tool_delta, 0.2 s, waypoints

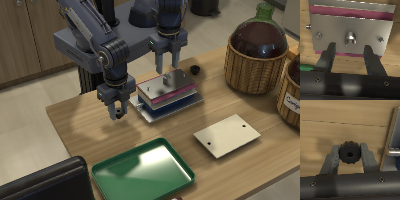R -100 797 877, 0 100 1, 77 -1 64, 34. L 52 688 970, 0 100 0, 85 0 52, 47. Camera 835, 0 65 76, 100 0 0

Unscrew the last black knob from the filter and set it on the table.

R500498516500500515488 L500500500500500500500
